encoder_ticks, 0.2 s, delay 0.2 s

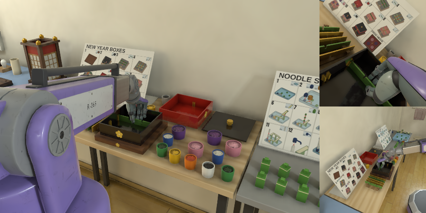R joints -18 74 137 -3 -38 6, 713 229 55, -2 1 -100, 97 24 -2, 15, tips 15 33 122, 22 65 123, 4 61 123, -13 61 119, -27 62 108. Torso joints 691. Base. Camera -119 -336 619, 79 42 -45, 47 -88 0
1841,2887,137,2018,1617,2115,15,15,33,122,22,65,123,4,61,123,-13,61,119,-27,62,108,691,0,0,2048

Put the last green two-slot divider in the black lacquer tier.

1836,2934,130,2056,1571,2050,15,15,34,122,21,64,123,4,62,123,-13,62,119,-28,67,108,691,0,0,2048
